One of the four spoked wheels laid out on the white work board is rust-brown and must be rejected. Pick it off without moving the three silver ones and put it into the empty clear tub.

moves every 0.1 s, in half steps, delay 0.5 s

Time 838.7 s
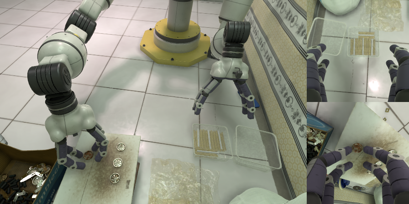C549 R441667329512597479588500547035t529470734i529530734m471530734r471469734e416603462 L583659381495585448400500509202t529617735i529383734m471383734r471617734e612663512

hold
hold
hold
Rm500499500r500501500
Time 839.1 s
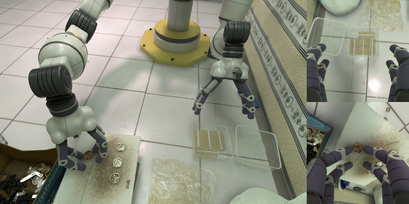C549 R441668328512597479588500547035t529470734i529530734m471530734r471469734e417603462 L583659381495585448400500509202t529617735i529383734m471383734r471617734e612663512

Rt500511500i500489500m500489500r500512500
hold
Rt500512500i500488500m500488500r500512500
Rt500505498i500491497m500493497r500507497
Rt500504498i500492497m500493497r500507497
Ri500491496m500494497r500506497
R500504500t500506498i500490496
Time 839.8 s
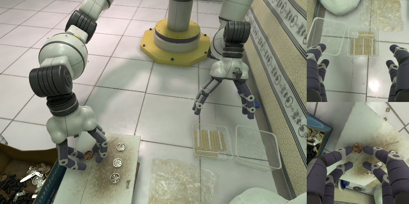C549 R441668329512597479588500547030t529472734i529528734m471528734r471472735e417604462 L583659381495585448400500509202t529617735i529383734m471383734r471617734e612663512

Ri500489496m500496499r500504499
Rt500507498i500488496m500496499r500504499
R502494501500502500500t500508497i500487495m500496498r500504498
R504476505500506500500t500509497i500486495m500495498r500505498
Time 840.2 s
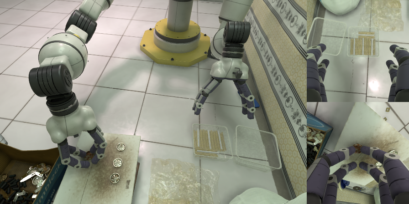C549 R441667329511597479588500547014t529481734i529521734m471515732r471485732e417603462 L583659381495585448400500509202t529617735i529383734m471383734r471617734e612663512

R508466514500516500500t500510496i500485494m500494497r500506497
R515466526500526500500
R524484534500532500500t500511495i500483493m500492497r500508497
R526496538501532498500
